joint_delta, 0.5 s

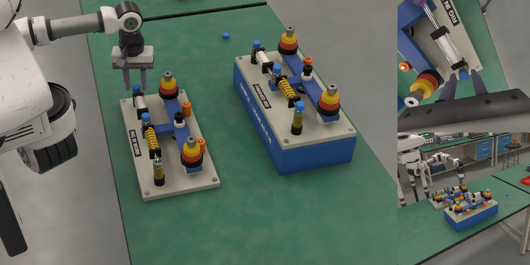R joints -101 95 87 115 84 91 106, 566 307 889, 0 0 -100, -87 49 0, 34. Torso joints 589. Base. Camera 118 -864 1837, 36 65 -67, 87 -49 -1

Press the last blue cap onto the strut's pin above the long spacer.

R578535465394461536559500 B500500500
